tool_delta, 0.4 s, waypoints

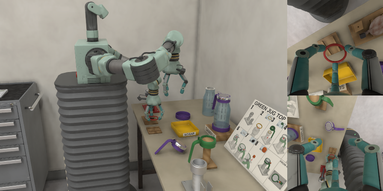R 133 367 1146, 0 100 0, -99 0 11, 78, tips 0 -47 146, 41 24 146, -40 24 146. L 53 622 1411, -1 100 0, -23 0 97, 58, tips 0 37 147, 32 -18 146, -33 -19 146. Base. Camera 707, 0 32 95, 100 1 0

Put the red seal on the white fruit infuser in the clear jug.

R499500500500500500501t500500500i500500500m500500500 L500500500500500500485t500489498i487508496m514508496 B500499483
